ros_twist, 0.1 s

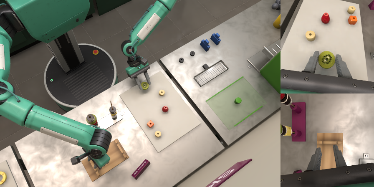R 755 -265 913, 2 -34 -94, -100 -8 1, 30. L 588 157 838, 70 -7 -71, -10 -100 0, 42. Base. Camera 956 -197 1936, -29 26 -92, 63 78 2

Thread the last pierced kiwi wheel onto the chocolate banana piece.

right_twist: {linear: {x: 0.000, y: 0.000, z: 0.000}, angular: {x: 0.00, y: 0.00, z: 0.00}}
right_gripper: {position: 0.030}
left_twist: {linear: {x: -0.010, y: -0.154, z: 0.181}, angular: {x: 0.00, y: 0.00, z: 0.00}}
left_gripper: {position: 0.041}
cmd_vel: {linear: {x: 0.000, y: 0.000}, angular: {z: 0.00}}
